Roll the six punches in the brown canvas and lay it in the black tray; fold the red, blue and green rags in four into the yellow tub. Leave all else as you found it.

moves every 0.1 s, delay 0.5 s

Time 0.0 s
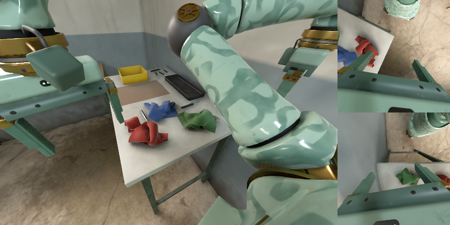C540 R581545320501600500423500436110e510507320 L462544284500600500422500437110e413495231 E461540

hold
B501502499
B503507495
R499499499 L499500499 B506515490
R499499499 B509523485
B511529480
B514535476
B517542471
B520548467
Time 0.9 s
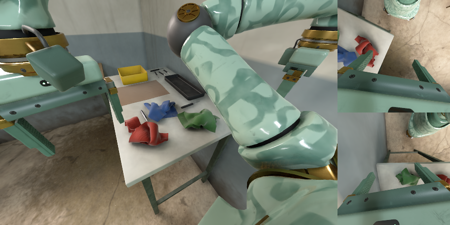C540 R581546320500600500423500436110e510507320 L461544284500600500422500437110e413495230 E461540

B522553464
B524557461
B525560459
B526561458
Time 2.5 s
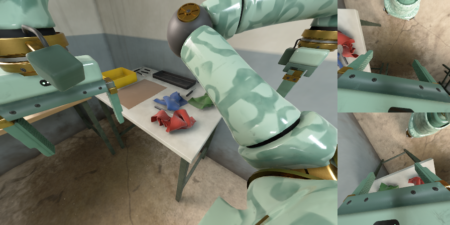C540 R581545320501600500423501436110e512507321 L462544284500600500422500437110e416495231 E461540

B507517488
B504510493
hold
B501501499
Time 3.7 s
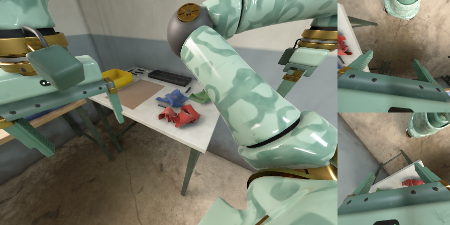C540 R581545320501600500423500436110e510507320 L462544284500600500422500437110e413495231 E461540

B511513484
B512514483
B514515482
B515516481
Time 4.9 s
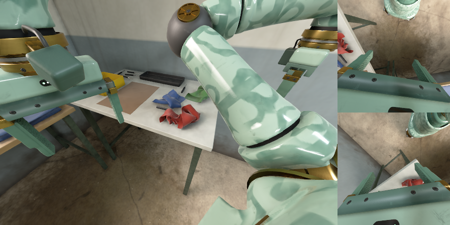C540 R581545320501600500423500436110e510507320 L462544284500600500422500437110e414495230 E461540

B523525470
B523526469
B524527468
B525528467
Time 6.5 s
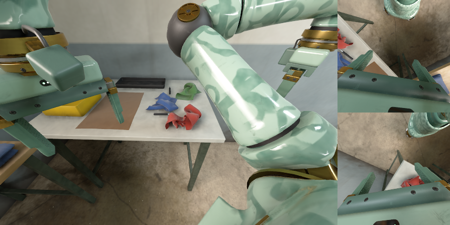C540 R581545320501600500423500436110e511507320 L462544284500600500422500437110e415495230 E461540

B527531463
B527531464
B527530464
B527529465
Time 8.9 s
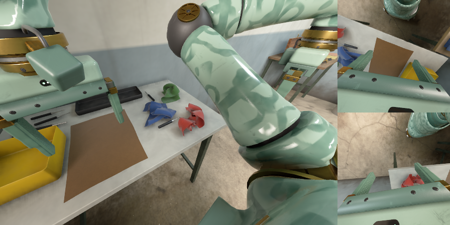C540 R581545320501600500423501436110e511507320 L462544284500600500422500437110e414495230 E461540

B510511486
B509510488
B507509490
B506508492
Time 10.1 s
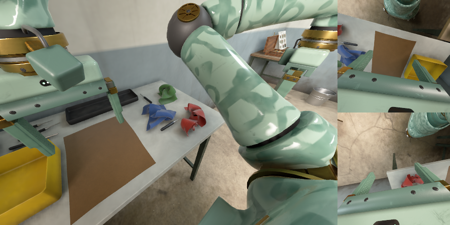C540 R581545320501600500423500436110e510507320 L462544284500600500422500437110e413495230 E461540

E512498
E538492
E572485
E600479
E616476
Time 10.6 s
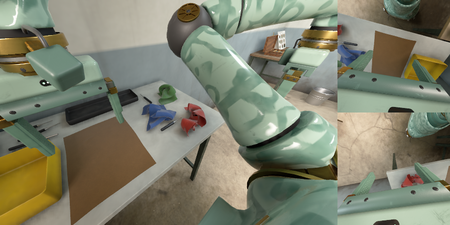C540 R581545320501600500423500436110e510507320 L462544284500600500422500437110e413495231 E461540

E612477
E589481
E554489
hold
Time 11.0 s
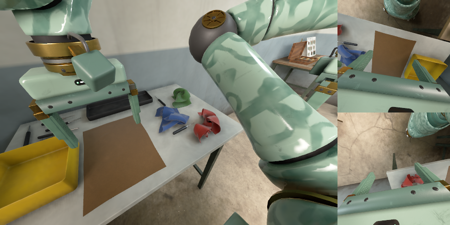C538 R596546303501600500413500451110e527508316 L472545290500600500412500452110e415496246 E471538

hold
hold
hold
hold
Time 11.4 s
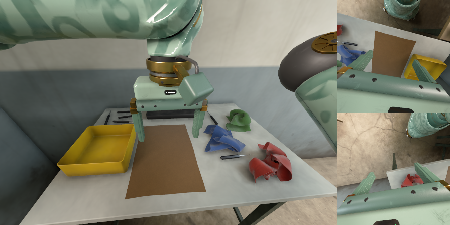C533 R619548253500600500400500494110e563510295 L502547295500600500400500495110e432498280 E497532

hold
L496500501500502500500
L492501503500505500493
L487503506500509500500
L482504508500511500487
L478505511500514500500
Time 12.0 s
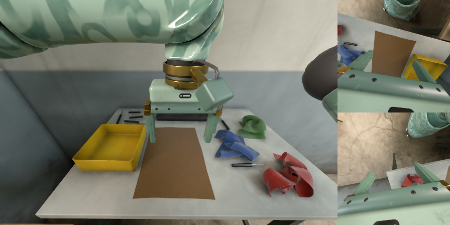C532 R621549246500600499400500499110e566510291 L506548295500600500400500501110e435498284 E500532

L475506513500516500481
L473506513500517500500
L473506513500517500494
L473506513500517501500
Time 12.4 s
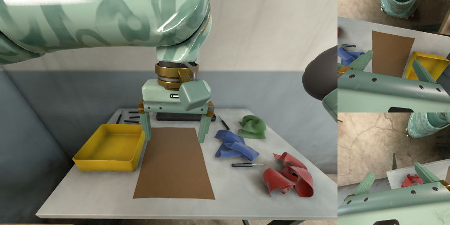C532 R621549246500600500400500499110e566510291 L502549297500600500401500510110e432500285 E500532

L474506512500517501493
L473506512500518500500
L473506513500517500494e481520502
L473506513500517501500
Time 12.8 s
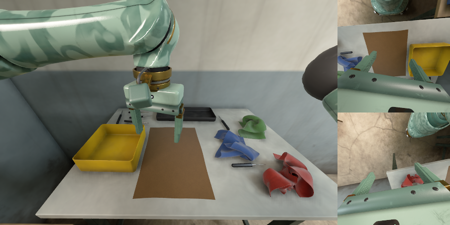C532 R621549246500600500400500499110e566510291 L491551302501600500406501534085e422506287 E500532

L473506513500517501494
L474506512500517500500
L474506513500517500493
L473506514501517501500
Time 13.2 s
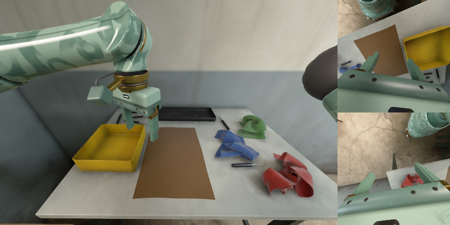C532 R621549246500600500400500499110e566510291 L480554308501600500418501557072e413514288 E500532

L473506513501517501494e486510495
L473506513500517500500e485508493
L473506513500517500494e485506492
L473506513500517500500e487506493
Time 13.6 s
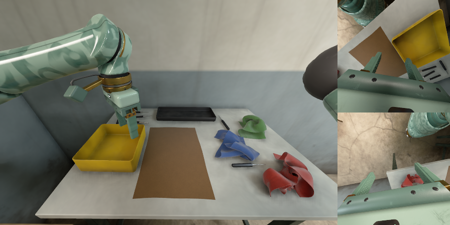C532 R621548246500600500400500499110e566510291 L468556314501600500435501576059e405521288 E500532

L474506513500517501494e488505493
L474506512500517501500e489508494
L474506512500517500495e489510494
L477505511500515500500e492507495
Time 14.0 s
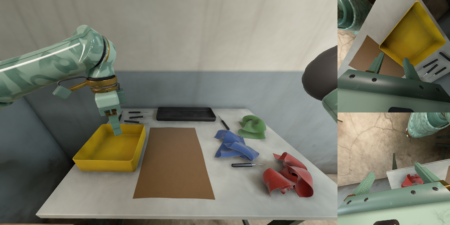C532 R621549247500600500400500499110e566510291 L457560320501600500457500590047e398527286 E500532

L479504510501513500500e493506496
L485503507501509500500e495504497
L490502505500506500500e498503499
hold
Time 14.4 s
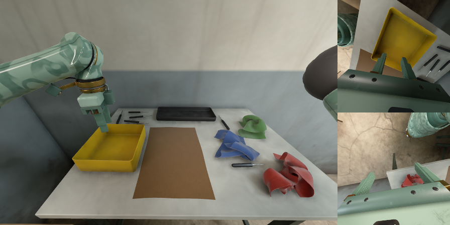C532 R621548246500600500400500499110e566510291 L445562326500600499481501598036e393529282 E500532

L499500499500501501497
L500500499501500501497
hold
hold
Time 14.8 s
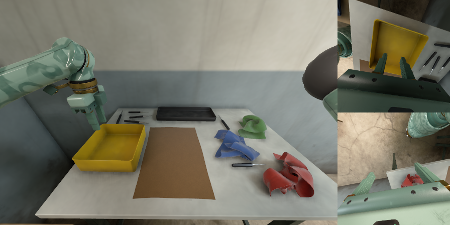C532 R621548246500600500400500499110e566510291 L438564330501600500499500600036e390532281 E500532

hold
hold
hold
R500499499
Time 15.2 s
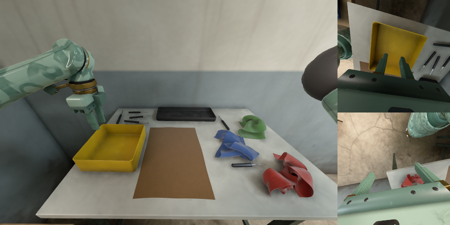C532 R621549246500600499400500499110e566510291 L437565330500600500500500600033e389533281 E500532

R502498497499501499500
R504497495498502498500
R505496492496502498500e507509504
R506494490495503497500e511512504
R508492488494503495500e511514505
R509490486492504494500e512516505
R509488484491505494500e515517504
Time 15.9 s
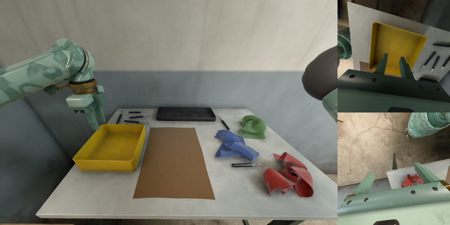C532 R621548246501600499400501500110e567510291 L437564330500600500500500600033e389533281 E500532

R509485483490505493500e518521504
R509481482487506492500e519525504
R508478482485506491500e521528503
R507474483483506490500e523530501
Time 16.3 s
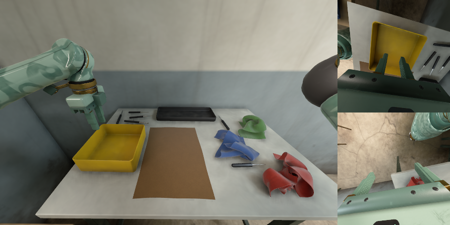C532 R624546242506599492400506504110e570514293 L437564330500600500500500600033e389533281 E500532

R505469483481506489500e525532499
R503465486479507488500e527534496
R500461492477507488500e528536493
R496458498474507487500e529538489
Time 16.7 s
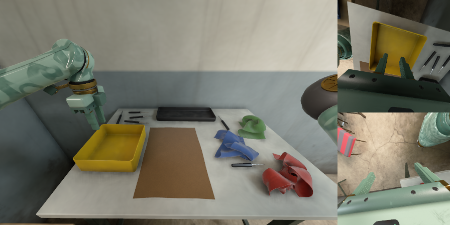C532 R628540235515596476402518510110e578523295 L437565330500600500500500600033e389533281 E500532

R492456505471507487500e529539486
R483456513469510486500e529538482
R466459520469517484500e526535480
R446465528470525479500e522532480
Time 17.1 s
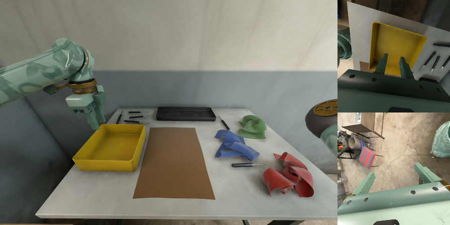C532 R630526229526582449407536511110e588536294 L437564330500600500500500600033e389533281 E500532

R431476537472529473500e519529480
R424490548472530468500e519527478
R423506555472529466500e520524475
R426517551474526473500e523515472
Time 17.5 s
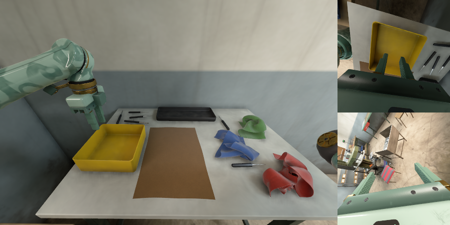C532 R626508231531548418418557502110e600552288 L437564330500600500500500600033e389533281 E500532

R434523539480524487500e528503470
R442527528486525498500e531493467
R447527525488530498500e533485463
R453518525489533493500e532477462
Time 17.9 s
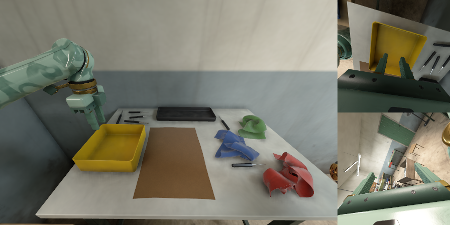C532 R599497247504501400446584498110e608565280 L437564330500600500500500600033e389533281 E500532

R460509526488535489500e528472463
R468507531487536487500e525471461
R477510539485537488500e523471457
R488515545484539489500e519472455
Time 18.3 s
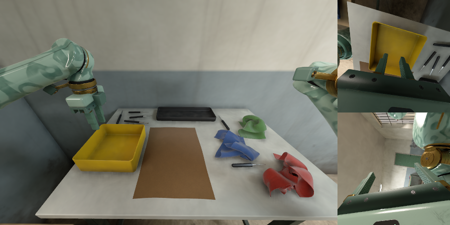C532 R570506265467471410464592484110e619568267 L437564330500600500500500600033e389533281 E500532

R500520550483541489500e515472453
R513525553482542489500
R525524553482542494500
R525509552488536504500
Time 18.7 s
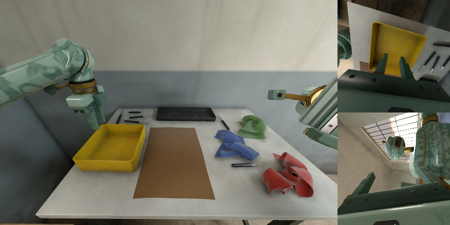C532 R553513278425465443469593483110e631558252 L437564330500600500500500600033e389533281 E500532

R514491549495526512500
R504484547497520514500
R498488543496517512500e496511527
R494496541493514510500e495509528
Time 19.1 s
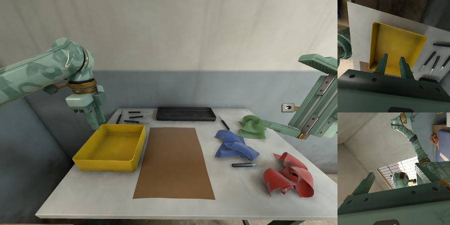C532 R552521299404472503472593476110e637547233 L437564330500600500500500600033e389533281 E500532

R490506538489511506500e494509527
R484514535486509502500e492510528
R477520529485506499500e490509529
R470526522484501496500e490507527
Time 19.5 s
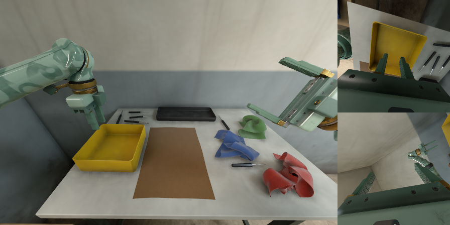C532 R559521320418464544452585480110e638546231 L437564330500600500500500600033e389533280 E500532

R466534515480497491500
R471539509475495488500
R480541503472495486500
R488539498473496485500
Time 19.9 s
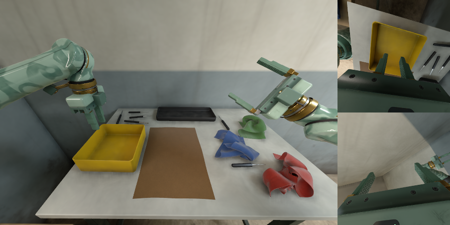C532 R555524337430465562441577477110e635550243 L437564330500600500500500600033e389533281 E500532

R494537493474497485500
R497536489474497484500
R501533485476497484500
R504530482478498483500
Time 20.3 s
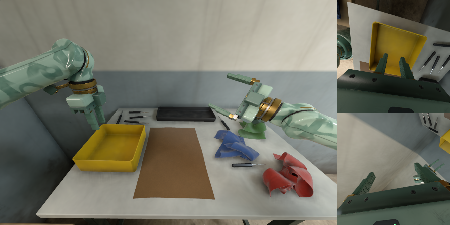C532 R542539345426492567450573453110e631552254 L437564330500600500500500600033e389533281 E500532

R508526481479498483500
R511522480480498483500
R513518479483498483500
R515515479485498483500
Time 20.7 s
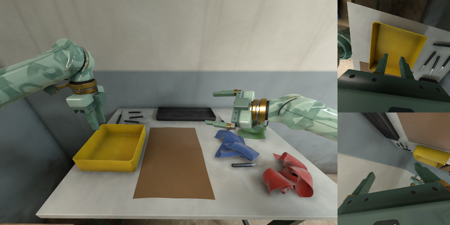C532 R539556342426534558468557425110e629549258 L437564330500600500500500600033e389533281 E500532

R517511480486498483500
R518508481487498484500
R519505483489498484500
R520503484491498485500e496493505
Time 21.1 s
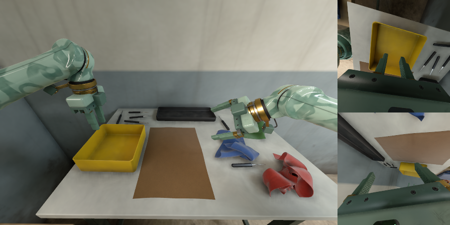C532 R542567334436566539482537409110e627544262 L437564330500600500500500600033e389533281 E500532

R520501486492498486500e496494505
R519499488493498486500e496493505
R518497490494499487500
R517496491495499488500
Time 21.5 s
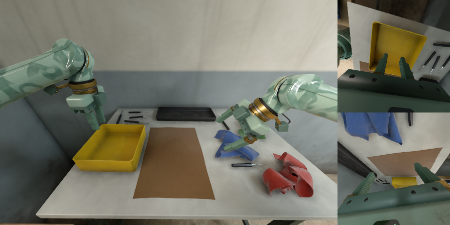C532 R549573325454586522492520402110e626539264 L437564330500600500500500600033e389533281 E500532

R516495492496498489500
R514495494497498490500
R513495495498499491500e497497503
R511496496498499493500
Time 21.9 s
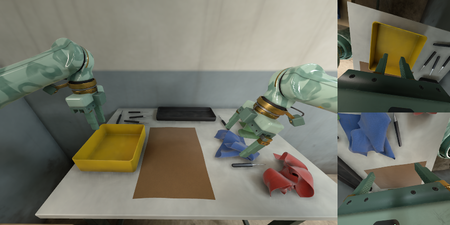C532 R557573319472596510497509400110e624536265 L437564330500600500500500600033e389533280 E500532

R510496497498499494500
R508496497499499495500
R506497498499499496500
R504498498499499497500
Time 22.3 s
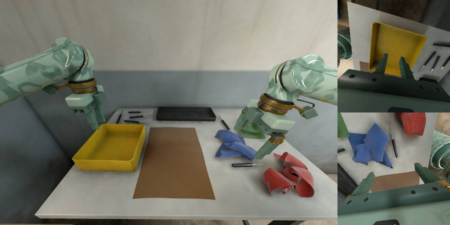C532 R564571316488599503501503400110e623532266 L437564330500600500500500600033e389533280 E500532

R502498499
R501499499500500499500
hold
hold
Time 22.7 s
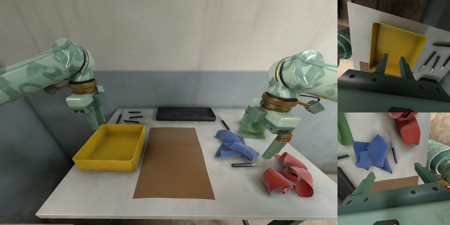C532 R569570315497600501502501400110e623531266 L437564330500600500500500600033e389533281 E500532

hold
hold
hold
R500499499
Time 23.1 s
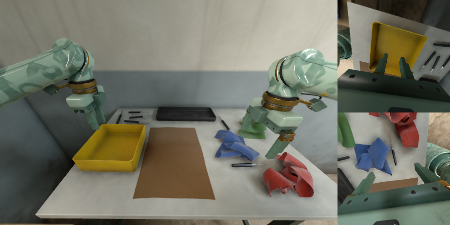C532 R570569315500600500503500400110e622530266 L437564330500600500500500600033e389533281 E500532

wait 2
R500503499500500500494
R499507499500500500480
R500514499
R500519499500500500481
R500524499
R500527500501500500481
R500528499
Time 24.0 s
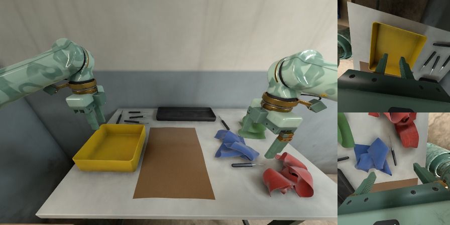C532 R570570314500600500503500400091e622530266 L437564330500600500500500600033e389533281 E500532

R500528499500501500486
R501525499
R501522499500500500494
R500515499
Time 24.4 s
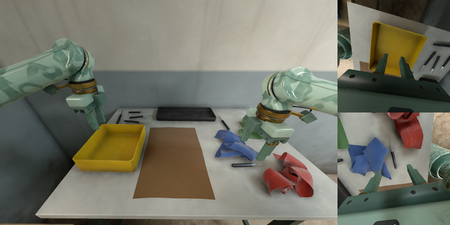C532 R570580314500600500503500400056e623535267 L437564330500600500500500600033e389533281 E500532

R500510499
hold
R500501499
hold
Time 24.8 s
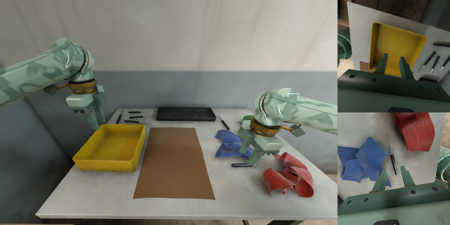C532 R570591314500600500502500400032e624541266 L437564330500600500500500600033e389533281 E500532

hold
R500501499500500500497
R500503499500500500497
R500505499
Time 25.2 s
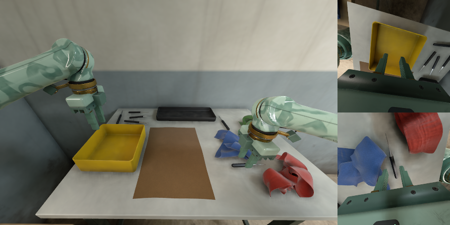C532 R570595314500600500502500400032e624543266 L437564330500600500500500600033e389533281 E500532

R500505499
R500505499
R500504499
R500504499
R500504499
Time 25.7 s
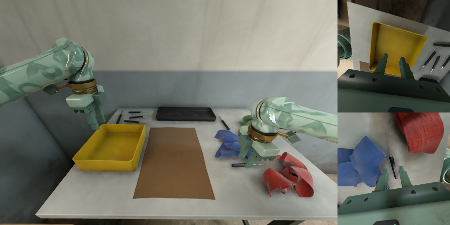C532 R570596314500600500502500400029e624544266 L437564330500600500500500600033e389533281 E500532

R500503499
R500502499
hold
R500501500
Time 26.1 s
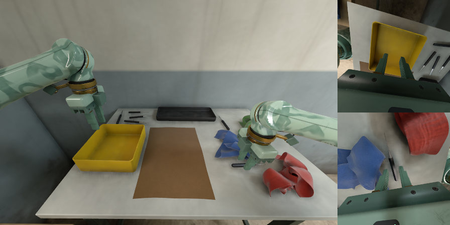C532 R570598314500600500502500400029e624545266 L437564330500600500500500600033e389533281 E500532

R500502500
hold
R500501499
R500501499
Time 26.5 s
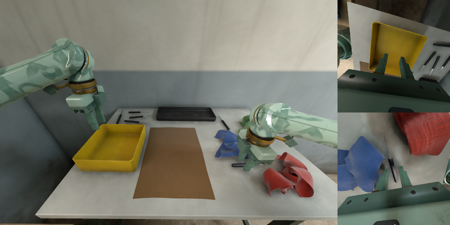C532 R570600314500600500502500400029e625545266 L437564330500600500500500600033e389533281 E500532

R500501499
R499501500
R499501500
R500501499
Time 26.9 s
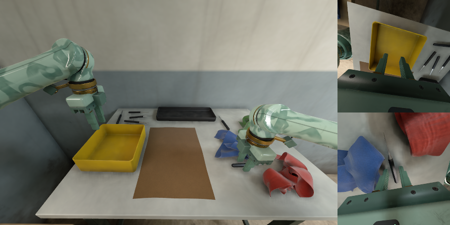C532 R570601314500600500502500400029e624546266 L437564330500600500500500600033e389533281 E500532

R501501499
R500501500
R500501500
R500499499
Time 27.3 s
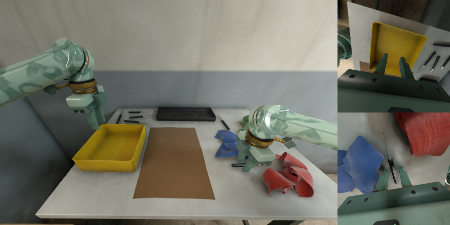C532 R570601314500600500502500400029e624546266 L437564330500600500500500600033e389533281 E500532

hold
R500500500
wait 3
R500498500
R500497500
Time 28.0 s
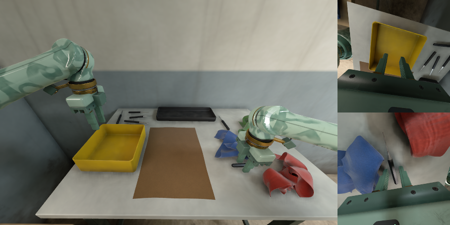C532 R570602314500600500502500400029e625546266 L437564330500600500500500600033e389533281 E500532

hold
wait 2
R500499499501500500494
hold
R500500499500500500494
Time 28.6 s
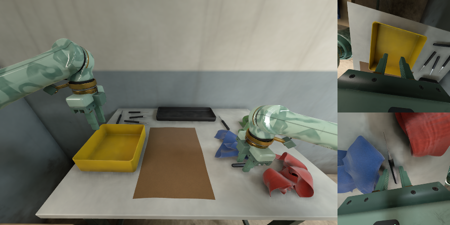C532 R570601314500600500502500400029e624546266 L437564330500600500500500600033e389533281 E500532

hold
R500500500500500500494
hold
R500499499500500500496
hold
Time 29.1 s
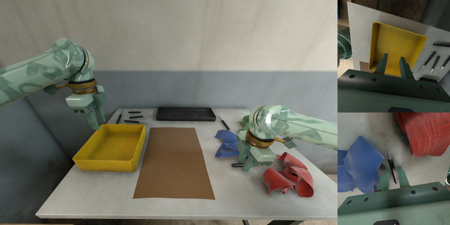C532 R570601314500600501502501400017e625546266 L437564330500600500500500600033e389533281 E500532

R500499499500500500496
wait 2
R498494500
R495487501
R492477501
R490470502
R483468503
